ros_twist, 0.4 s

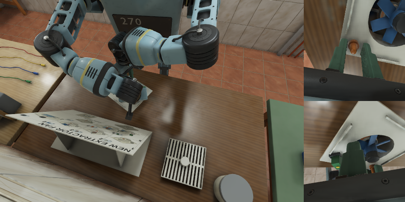R 390 2 76, -41 -11 -91, 24 -97 1, 0. L 278 -54 74, 0 0 -100, 86 -50 0, 25. Base. Camera 727 149 668, -48 -10 -87, -15 99 -3

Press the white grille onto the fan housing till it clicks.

right_twist: {linear: {x: 0.030, y: -0.009, z: 0.049}, angular: {x: 0.00, y: 0.00, z: 0.00}}
right_gripper: {position: 0.000}
left_twist: {linear: {x: 0.001, y: 0.000, z: 0.001}, angular: {x: 0.00, y: 0.00, z: 0.00}}
left_gripper: {position: 0.025}
cmd_vel: {linear: {x: 0.000, y: 0.000}, angular: {z: 0.000}}
